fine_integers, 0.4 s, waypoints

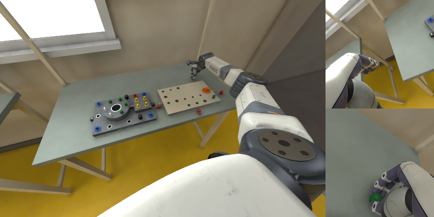R 672 -610 21, 0 0 -100, 90 -43 0, 8, tips 15 33 124, 24 56 125, 6 57 126, -10 41 63, -21 39 58. L 373 399 325, 0 0 -100, -100 0 0, 96, tips 15 12 123, 21 -106 124, 4 -106 125, -13 -107 122, -28 -104 102. Base. Head -28 50. Camera 118 -36 542, 56 -30 -77, -47 -88 0
67201,-61048,2114,-26528,-16802,-10,823,1513,3329,12427,2385,5650,12506,564,5655,12550,-968,4062,6332,-2068,3885,5755,37277,39909,32466,-22200,22228,1,9600,1502,1197,12309,2112,-10565,12424,400,-10619,12530,-1257,-10691,12154,-2816,-10436,10223,0,0,0,-4928,8755

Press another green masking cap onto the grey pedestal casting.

66793,-59694,5114,-26487,-16947,-12,0,1603,4521,12105,2253,5060,12308,613,4946,12182,-959,4051,5868,-1968,3885,5456,37284,39904,32456,-22198,22233,7,9600,1502,1197,12309,2112,-10565,12424,400,-10619,12530,-1257,-10691,12154,-2816,-10436,10223,-3,-14,5,-4915,8751
